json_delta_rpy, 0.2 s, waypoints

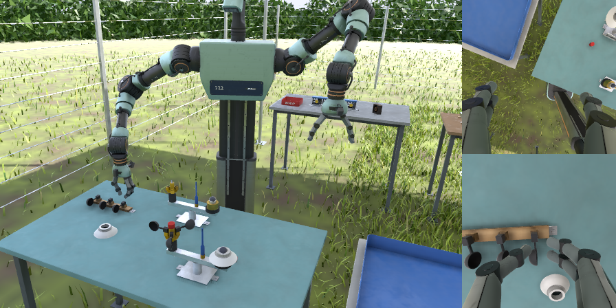R 227 -503 90, 0 0 -100, 35 94 0, 23, tips 0 -21 145, 12 20 146, -12 20 146. L 411 361 452, 0 0 -100, 0 -100 0, 126, tips 0 75 145, 12 -74 147, -12 -74 147. Base. Camera 1724 58 885, -93 -4 -36, -5 100 2

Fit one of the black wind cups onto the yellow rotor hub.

{"right": {"position": {"x": -3.6, "y": -8.2, "z": -6.0}, "rotation": {"roll": -0.1, "pitch": -0.3, "yaw": 0.3}, "thumb": {"thumb_x": 0.0, "thumb_y": -0.7, "thumb_z": 0.0}, "index": {"index_x": 0.0, "index_y": 0.1, "index_z": 0.0}, "middle": {"middle_x": 0.0, "middle_y": -0.1, "middle_z": 0.0}}, "left": {"position": {"x": 0.1, "y": 0.9, "z": -0.4}}, "base": {"forward": -0.3, "left": 0.9, "turn_left": 0.0}}
